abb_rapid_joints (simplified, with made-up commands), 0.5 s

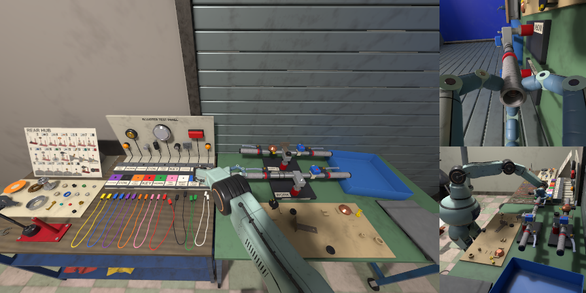R joints -26 76 49 -71 109 -10, 559 49 114, -2 -100 -7, 55 5 -84, 26, tips 0 -21 130, 17 12 131, -19 10 131. Torso joints 279. Base. Camera 57 210 739, 77 -2 -64, -3 -100 0
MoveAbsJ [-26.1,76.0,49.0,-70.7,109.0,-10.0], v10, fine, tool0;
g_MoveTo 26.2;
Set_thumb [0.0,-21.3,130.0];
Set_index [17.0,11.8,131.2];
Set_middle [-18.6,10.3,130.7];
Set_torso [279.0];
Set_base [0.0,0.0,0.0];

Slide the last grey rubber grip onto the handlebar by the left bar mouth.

MoveAbsJ [-25.0,74.9,51.3,-70.7,107.7,-66.5], v20, fine, tool0;
g_MoveTo 11.3;
Set_thumb [0.0,-9.3,125.0];
Set_index [1.0,-3.2,116.9];
Set_middle [1.4,2.3,117.0];
Set_base [0.0,-0.1,0.0];
